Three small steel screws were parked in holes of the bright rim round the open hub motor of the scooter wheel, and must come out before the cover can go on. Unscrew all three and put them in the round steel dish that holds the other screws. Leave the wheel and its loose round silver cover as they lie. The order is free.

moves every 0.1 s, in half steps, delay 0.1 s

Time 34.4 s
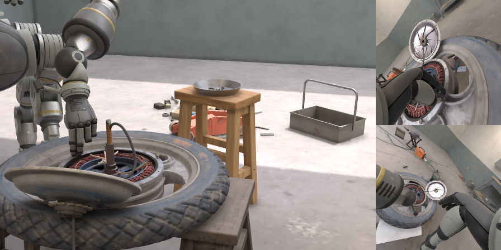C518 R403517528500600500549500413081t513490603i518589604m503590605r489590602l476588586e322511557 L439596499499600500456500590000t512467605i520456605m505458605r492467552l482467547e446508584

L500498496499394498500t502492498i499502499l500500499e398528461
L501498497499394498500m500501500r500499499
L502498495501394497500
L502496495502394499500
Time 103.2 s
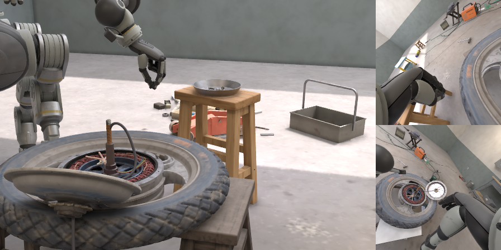C518 R403517528500600500549500413081t513490603i518589604m503590605r489590602l476588586e322510558 L480569544500600500400500501000t514462603i520456605m505460604r492464547l482465543e457491616

L561500579500526500500
L560500579500528500500
L560500581500528500500
L561500579500526500500
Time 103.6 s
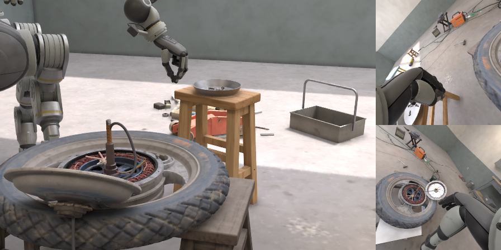C518 R403517528500600500549500413081t513490603i518589604m503590605r489590602l476588586e322510558 L494569562500600500402500522000t514462603i520456605m505460604r492464547l482465543e467473626

L561500579500526500500e524438512
L560500579500526500500e518450509
L561500579500526500500
L559502575500526500500
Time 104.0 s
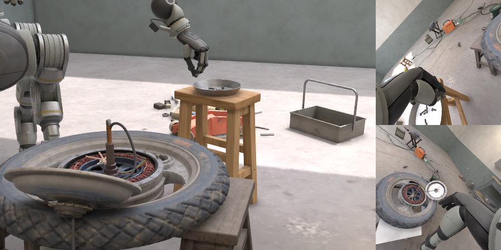C518 R403517528500600500549500413081t513490603i518589604m503590605r489590602l476588586e322510558 L507569579500600500409500541000t514462603i520456605m505460604r492464547l482465543e472459629

L552508570500524500500
L544514563500520500500
L533520546500516500500
L522524529500512500500
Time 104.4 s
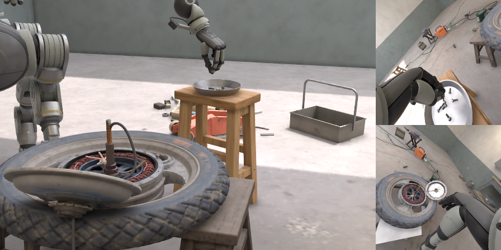C518 R403517528500600500549500413081t513490603i518589604m503590605r489590602l476588586e322510558 L519571595500600500418500557000t514462603i520456605m505460604r492464547l482465543e465463635

L511522517500508500500
L505514509
L504506503499502498500
L503502501
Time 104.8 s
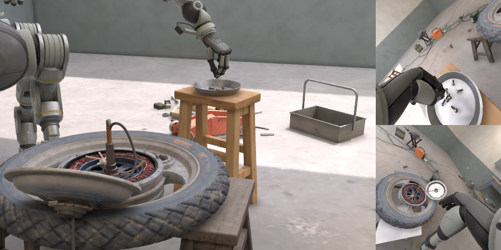C518 R403517528500600500549500413081t513490603i518589604m503590605r489590602l476588586e322510558 L522575600500600500422500562000t514462603i520456605m505460604r492464547l482465543e460471634

L500500500500500500500
hold
hold
hold
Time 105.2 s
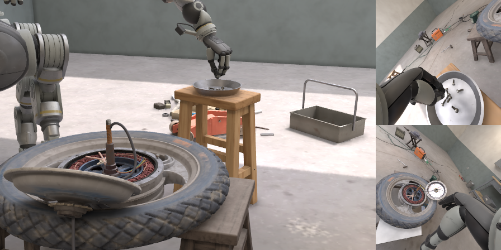C518 R403517528500600500549500413081t513490603i518589604m503590605r489590602l476588586e322510558 L522575600500600500422500563000t514462603i520456605m505460604r492464547l482465543e459472634

L491506496
L483510493
L479516491
L480522492
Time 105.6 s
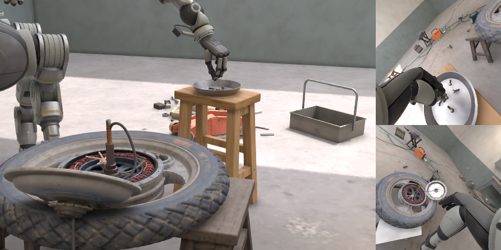C518 R403517528500600500549500413081t513490603i518589604m503590605r489590602l476588586e322510558 L520577599500600500422500563000t514462603i520456605m505460604r492464547l482465543e459472634

L488520495
L496516497
Lt499500500i500500499m500498500r500500501l500500501
L500504500t499506501i500496500m500492501r500501503l500501502
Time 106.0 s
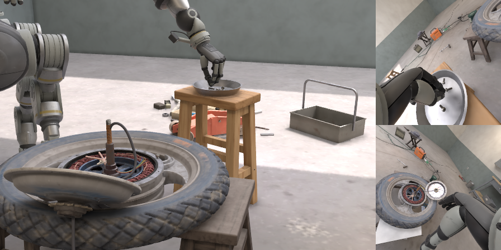C518 R403517528500600500549500413081t513490603i518589604m503590605r489590602l476588586e322510558 L518581598500600500422500563000t514462603i520456605m505460604r492464547l482465543e457476633

Lt499511502i501493501m500488502r500501505l501502506
Li500494501l500501504
hold
Li500498500m500498500r500500502l500500501
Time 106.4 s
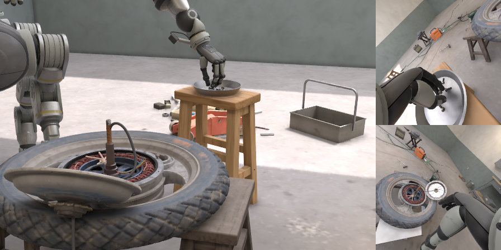C518 R403517528500600500549500413081t513490603i518589604m503590605r489590602l476588586e322510558 L518581598500600500422500563010t513472605i520449605m505449606r492465552l482467548e456477633

Lt500501500i500499500l500500501
Ll500500501
Lt500502500i500497501m500501499l500500501
Lt500511502i499486503m500509491
Lt500524501i497474501m499516477r500500501
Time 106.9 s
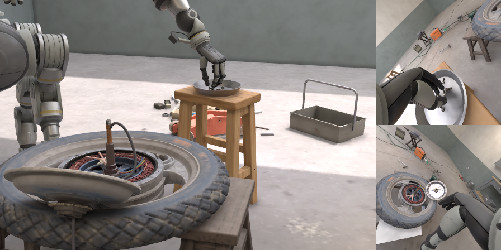C518 R403517528500600500549500413081t513490603i518589604m503590605r489590602l476588586e322510558 L518581598500600500422500563014t513474605i520446606m505449605r492465554l482467549e456477633

Lt500532499i494470498m500515468
Lt500527497i494477496m500504470r500501501l501500501
Lm501500481r500501501
Lm501499491
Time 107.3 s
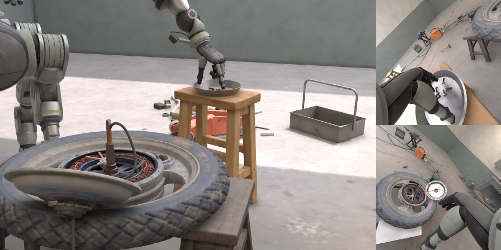C518 R403517528500600500549500413081t513490603i518589604m503590605r489590602l476588586e322510558 L518581598500600500422500563056t513507604i514413605m505464568r492466555l482467550e456477633

hold
Lt500502499
Lm500500499
hold
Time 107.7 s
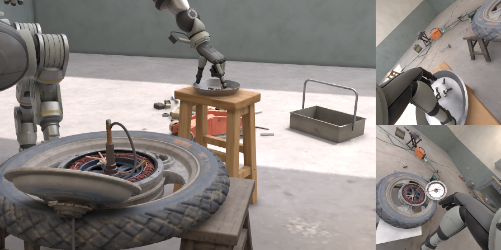C518 R403517528500600500549500413081t513490603i518589604m503590605r489590602l476588586e322510558 L518581598500600500422500563060t512510603i513411604m505464563r492466555l483467550e456477633

Lm500500501
Li502500500m499498513
Li505500500m499488530
Li506500500m499462539
Lm501451528
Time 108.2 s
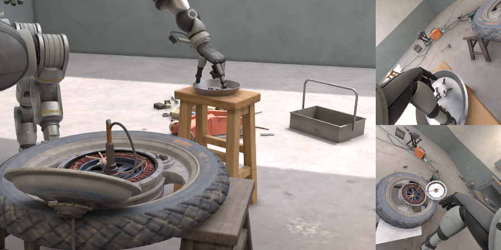C518 R403517528500600500549500413081t513490603i518589604m503590605r489590602l476588586e322510558 L518581598500600500422500563061t512510603i515411604m504462577r492466555l483467550e456477633

Lm501462512
Lm501479500
hold
Lt501501500m500497499
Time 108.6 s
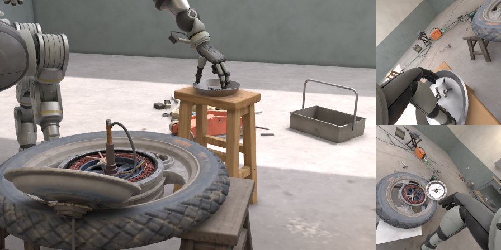C518 R403517528500600500549500413081t513490603i518589604m503590605r489590602l476588586e322510558 L518581598500600500422500563081t512510603i520411604m505414606r492466555l483467550e456477633

Lt501499501i500501501m500501500
L500490500t500491502i500508502m500505501
L500474500t500487501i500512501m500508500
L498456488500502500500i500513500m500510500
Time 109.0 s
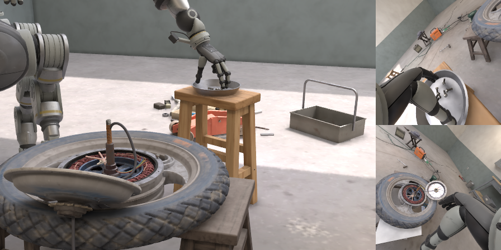C518 R403517528500600500549500413081t513490603i518589604m503590605r489590602l476588586e322510558 L518581598500600500422500563081t513509604i520413605m505412605r492466555l483467550e457476633

L492448472500504500500i500510499m500511500
L483458446500508500500t500497499i500509500m500511500
L473476417500516500500t500497498i500509500m500511500
L467492402501520502500t500493499i500510500m500511500
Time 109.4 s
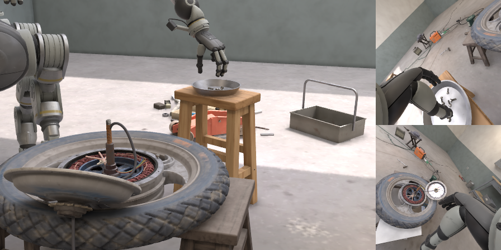C518 R403517528500600500549500413081t513490603i518589604m503590605r489590602l476588586e322510558 L516571591501600500424500565057t513496605i519429605m505426605r492466555l483467550e464463635

L468500399499520503500t500491500i500511500m500511500e555488446
L469504401498520501500t500489500i500511500m500511500
L469508401500520500500t500489500m500511500
L467512402500520500500t500489500m500505500
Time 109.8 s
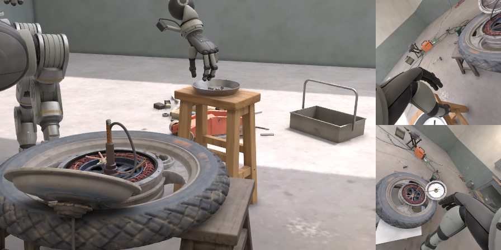C518 R403517528500600500549500413081t513490603i518589604m503590605r489590602l476588586e322510558 L509570569500600500435500576034t512487604i520442605m505439605r492466555l483467550e475461625

L469516401500522500500t500490500i500503500m500505500
L466520400500522500500t500498499i500503499m500503499l500500499
L468518399500520500500t500501500i500501500m500502500l500501500
L466518400500520500500t500499500i500501500m500501500
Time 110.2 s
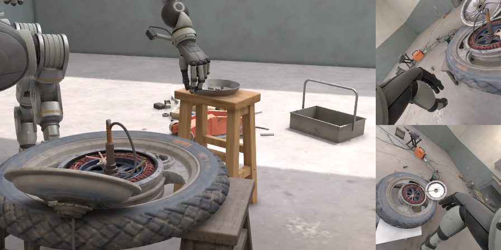C518 R403517528500600500549500413081t513490603i518589604m503590605r489590602l476588586e322510558 L502574547500600500448500586016t513476604i520447605m505447605r492466555l483467550e480467613

L468518399500520500500t500498500i500499500
L469518401500520500500t501493499i500502500m500503499r500500498l500499499
L469518401500522500500t500498500i501500500m501500500r499500500l500499500
L467518402500522500500t500498500i500501500m500501500
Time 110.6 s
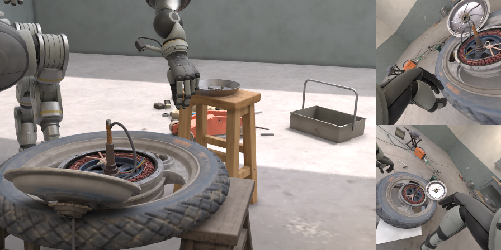C518 R403517528500600500549500413081t513490603i518589604m503590605r489590602l476588586e322510558 L494578525500600500462500592014t513475604i520448605m505448605r492467555l482467550e482475598

L466518400500520500500t500495499i500502499m500502499r500499499l500500499
L470522407500516500500t500501500i500499500m499500500r500500501l500501500
L475524418500510500500t500501501i500499501m500498501r500500501
L479530439500506500500m500498501r500500501l500500501
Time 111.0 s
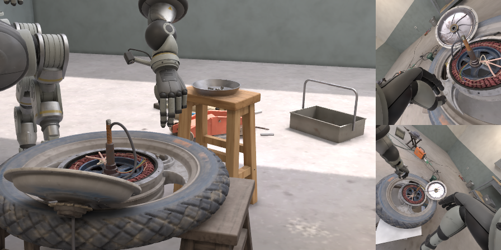C518 R403517528500600500549500413081t513490603i518589604m503590605r489590602l476588586e322510558 L487582504500600500476500597009t513471604i520449604m505450604r492466554l482467549e481481579

L485534463
L493532483
L499522494
L500512500
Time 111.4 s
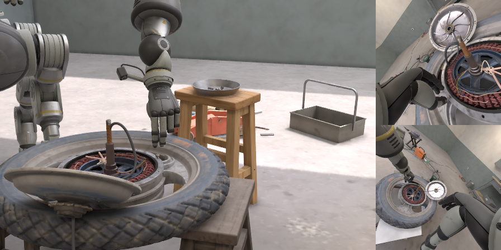C518 R403517528500600500549500413081t513490603i518589604m503590605r489590602l476588586e322510558 L484589494500600500479500598013t513473605i520448606m505448605r492466556l482467550e476486568

L500504500
hold
L500500500
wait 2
L497514499500494500500
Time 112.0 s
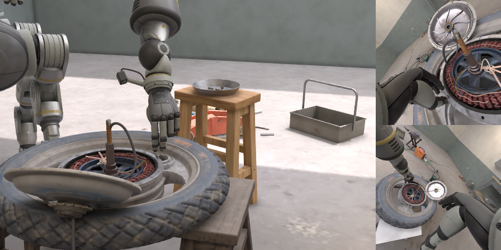C518 R403517528500600500549500413081t513490603i518589604m503590605r489590602l476588586e322510558 L484591494500600500479500598013t513473605i520448606m505448605r492466556l482467550e475487567

L493528499500488500500
L490526498500488500500
L492516497500488500500
hold
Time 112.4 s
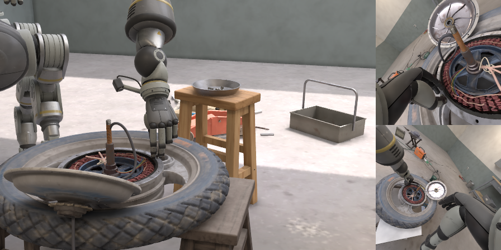C518 R403517528500600500549500413081t513490603i518589604m503590605r489590602l476588586e322510558 L483595494500600500472500596013t513473605i520448606m505448605r492466556l482467550e470492567

L499504503500498500500
L498500513
L494500523e508498523
L502500521
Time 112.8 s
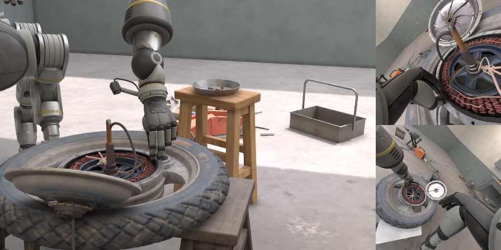C518 R403517528500600500549500413081t513490603i518589604m503590605r489590602l476588586e322510558 L482596495500600500469500595013t513473605i520448606m505447606r492466556l482467550e469493568

L512502514
L526502516m500508498
L533500512m500509497
L535502489i499501499m500507497
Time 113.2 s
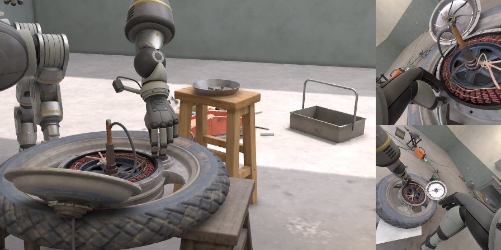C518 R403517528500600500549500413081t513490603i518589604m503590605r489590602l476588586e322510558 L483596498499600499470500595015t513473605i521447606m505444607r492466556l482467550e470492570

L528504467i499501499m500502499
L500502466m500498501
L453498475i499500500m500497501
L452498503
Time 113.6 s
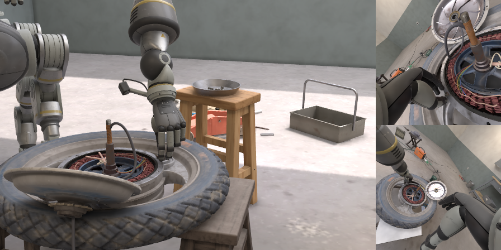C518 R403517528500600500549500413081t513490603i518589604m503590605r489590602l476588586e322510558 L486596493500600500469500595013t511475605i520449605m505450604r492466556l482467550e470492563

L471500522t503496499
L522500534t501499499
L560498525
L555502501
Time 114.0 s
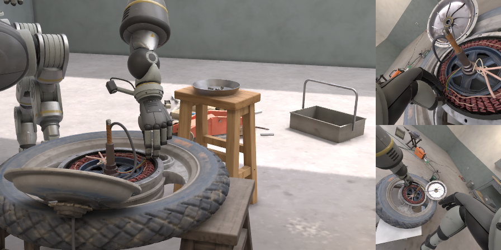C518 R403517528500600500549500413081t513490603i518589604m503590605r489590602l476588586e322510558 L481596496500600500470500595014t513473604i519448605m506445606r492466556l482467550e470493569

L518502475i500503500
L474498464
L455498478
L453500504
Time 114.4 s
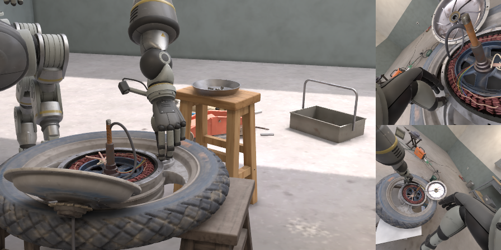C518 R403517528500600500549500413081t513490603i518589604m503590605r489590602l476588586e322510558 L486596493500600500469500595014t512474604i520448606m505448605r492466556l482467550e470492564

L471500522t503497500e501504533
L522500534t500499500
L559500526
L552502500
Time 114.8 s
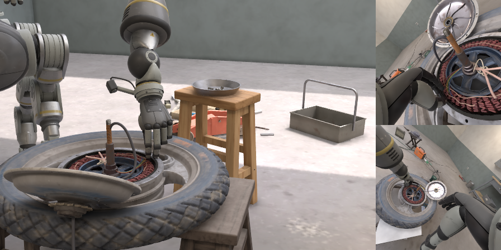C518 R403517528500600500549500413081t513490603i518589604m503590605r489590602l476588586e322510558 L481595495500600500470500595014t513474604i520448606m506445606r492466556l482467550e470493569

L520502474
L477500465
L453500479
L453498504
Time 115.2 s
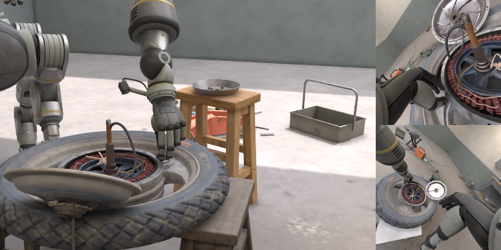C518 R403517528500600500549500413081t513490603i518589604m503590605r489590602l476588586e322510558 L486596493500600500469500595014t511474604i520448606m505448605r492466556l482467550e470492563

L469500523t504496500
L522500534t501499500
L560498525
L555502501
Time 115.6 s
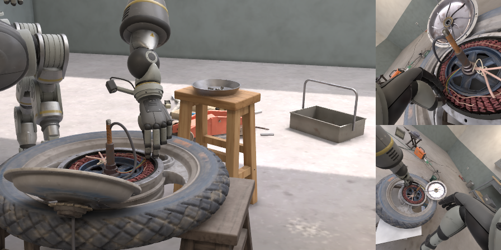C518 R403517528500600500549500413081t513490603i518589604m503590605r489590602l476588586e322510558 L481596496499600500470500595014t513473604i520448606m506445606r492466556l482467550e470493569

L518502475
L477498465
L455498478
L453500504e495508521
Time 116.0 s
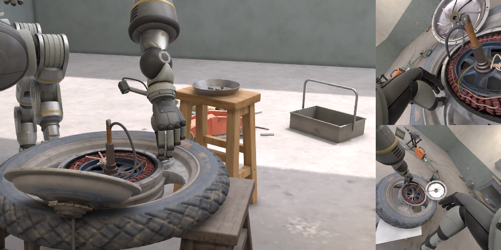C518 R403517528500600500549500413081t513490603i518589604m503590605r489590602l476588586e322510558 L486596493500600500469500595014t511474604i520448606m505448605r492466556l482467550e470492564

L469502523t504496500
L522500534t501499500
L560498528
L558500520
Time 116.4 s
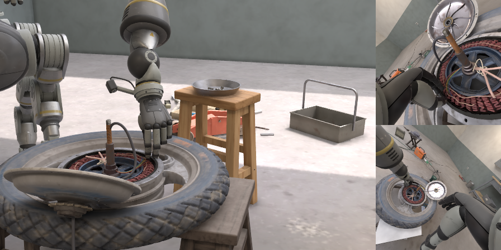C518 R403517528500600500549500413081t513490603i518589604m503590605r489590602l476588586e322510558 L481595496499600500470500595014t513473605i520448606m506445606r492466556l482467550e470492569

L529502512i499503499
hold
hold
L502500499
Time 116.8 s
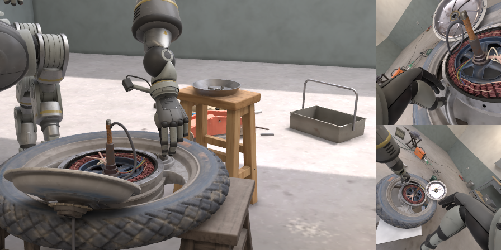C518 R403517528500600500549500413081t513490603i518589604m503590605r489590602l476588586e322510558 L489595498500600500469500595013t513474605i520448605m505448605r492466556l482467550e472491568

hold
L500500496
L498498479
L491498462
